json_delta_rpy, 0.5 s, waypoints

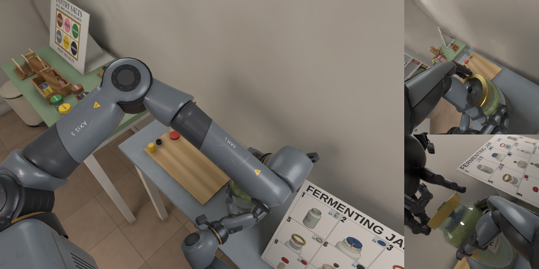R 543 62 909, 80 59 -9, 59 -80 1, 96, tips 17 -14 121, 29 110 122, 6 105 125, -18 105 121. L 555 68 988, -2 1 -100, -11 -99 -1, 96, tips 17 13 122, 29 -106 123, 6 -106 125, -13 -40 67. Base. Camera 244 -160 1630, 36 52 -77, 78 -62 -6

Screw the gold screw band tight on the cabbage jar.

{"right": {"position": {"x": 0.4, "y": 0.4, "z": -0.2}, "rotation": {"roll": 0.0, "pitch": 0.2, "yaw": 0.1}, "grip": 0.93, "thumb": {"thumb_x": 0.0, "thumb_y": 30.0, "thumb_z": 3.0}, "index": {"index_x": 7.0, "index_y": -25.0, "index_z": 6.0}, "middle": {"middle_x": 2.0, "middle_y": -14.0, "middle_z": 1.0}, "ring": {"ring_x": -9.0, "ring_y": -8.0, "ring_z": 1.9}}, "left": {"position": {"x": -0.1, "y": -0.4, "z": -0.6}, "rotation": {"roll": 0.0, "pitch": 0.3, "yaw": -0.1}, "grip": 0.77, "thumb": {"thumb_x": 0.1, "thumb_y": -12.4, "thumb_z": 2.2}, "index": {"index_x": -0.5, "index_y": 7.7, "index_z": 1.8}, "middle": {"middle_x": 0.0, "middle_y": 10.3, "middle_z": -0.7}, "ring": {"ring_x": -0.2, "ring_y": 0.1, "ring_z": -0.8}}}
